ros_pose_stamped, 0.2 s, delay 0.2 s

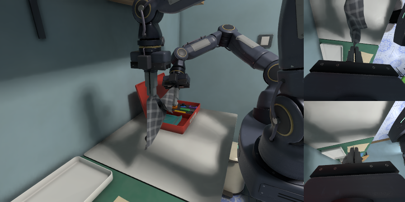R 435 30 193, -16 64 -75, -99 -4 17, 2. L 438 203 293, 1 -1 -100, -100 -2 -1, 3. Base. Camera 190 631 451, 47 -81 -36, -87 -49 -4
right_pose: {position: {x: 0.4348, y: 0.0303, z: 0.1931}, orientation: {x: -0.655, y: 0.667, z: 0.304, w: 0.182}}
right_gripper: {position: 0.0020}
left_pose: {position: {x: 0.4380, y: 0.2031, z: 0.2929}, orientation: {x: -0.716, y: 0.698, z: -0.006, w: 0.001}}
left_gripper: {position: 0.0030}
base: {forward: 0.0000, left: 0.0000, turn_left: 0.000}

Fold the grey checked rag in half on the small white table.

right_pose: {position: {x: 0.3936, y: 0.1004, z: 0.1697}, orientation: {x: -0.622, y: 0.648, z: 0.416, w: 0.140}}
right_gripper: {position: 0.0000}
left_pose: {position: {x: 0.3721, y: 0.1849, z: 0.3527}, orientation: {x: -0.719, y: 0.695, z: -0.002, w: -0.003}}
left_gripper: {position: 0.0059}
base: {forward: 0.0000, left: -0.0001, turn_left: 0.000}
